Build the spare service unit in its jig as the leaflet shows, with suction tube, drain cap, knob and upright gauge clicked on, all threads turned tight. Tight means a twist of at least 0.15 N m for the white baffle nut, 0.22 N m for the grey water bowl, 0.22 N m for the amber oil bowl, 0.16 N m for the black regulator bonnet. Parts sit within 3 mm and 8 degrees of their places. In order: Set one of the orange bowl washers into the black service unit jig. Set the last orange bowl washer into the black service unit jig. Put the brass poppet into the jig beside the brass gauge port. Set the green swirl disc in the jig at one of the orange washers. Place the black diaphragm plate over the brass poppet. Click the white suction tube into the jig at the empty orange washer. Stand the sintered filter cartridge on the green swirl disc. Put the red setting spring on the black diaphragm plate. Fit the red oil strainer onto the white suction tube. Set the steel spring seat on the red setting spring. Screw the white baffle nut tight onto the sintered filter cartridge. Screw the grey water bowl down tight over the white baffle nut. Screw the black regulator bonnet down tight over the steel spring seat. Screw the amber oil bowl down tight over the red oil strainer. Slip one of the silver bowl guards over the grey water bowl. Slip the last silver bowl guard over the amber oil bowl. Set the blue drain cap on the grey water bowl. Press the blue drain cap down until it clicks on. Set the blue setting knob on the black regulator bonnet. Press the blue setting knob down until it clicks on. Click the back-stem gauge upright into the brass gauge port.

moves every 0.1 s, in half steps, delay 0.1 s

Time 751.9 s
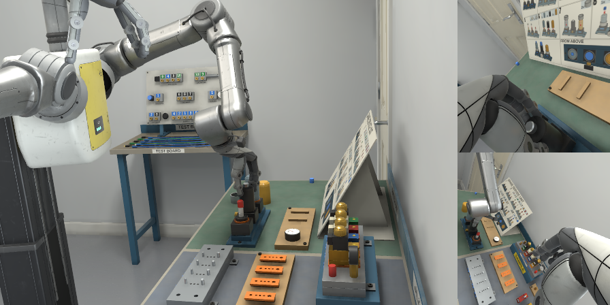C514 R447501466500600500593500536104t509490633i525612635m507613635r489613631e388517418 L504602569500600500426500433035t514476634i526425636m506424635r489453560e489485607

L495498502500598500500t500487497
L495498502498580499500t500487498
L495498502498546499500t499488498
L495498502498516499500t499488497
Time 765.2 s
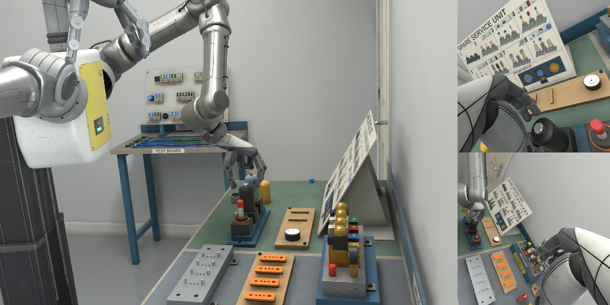C514 R447501466500600500593500536104t509490633i525612635m507613635r489613631e388517418 L504596570501600501402501482048t513481633i526417636m507417636r489456570e485473612

L499490502498414499500e503520465
L500500500500394500500e510540463
L499502502500390500500
L497500503500390500500
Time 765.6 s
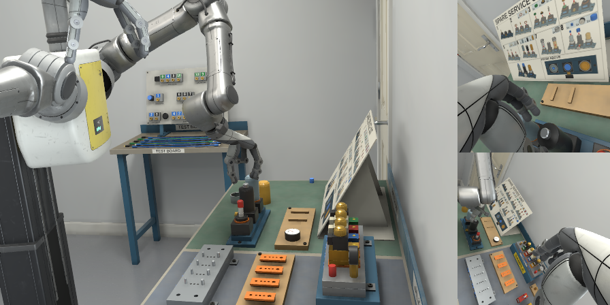C514 R447501466500600500593500536104t509490633i525612635m507613635r489613631e388517418 L504593570500600501430501429048t513481633i525417636m507417636r489457571e486479606

L497500503499390502500
L497500503499392502500
L497500503500392500500
L497500501500390500500e517548517
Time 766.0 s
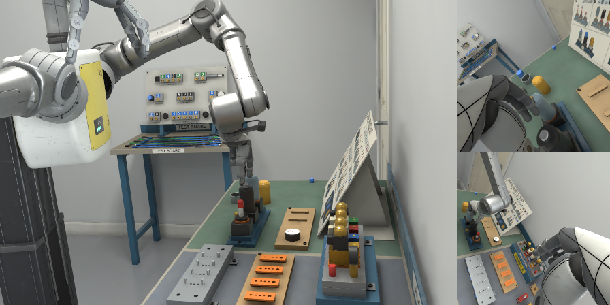C514 R447501466500600500593500536104t509490633i525612635m507613635r489613631e388517418 L504593570500600501512501401048t513481633i525417636m507417636r489457571e490490607

L499500502500390500500
L499500502500390500500
L498500506497392501500
L498500506497392501500
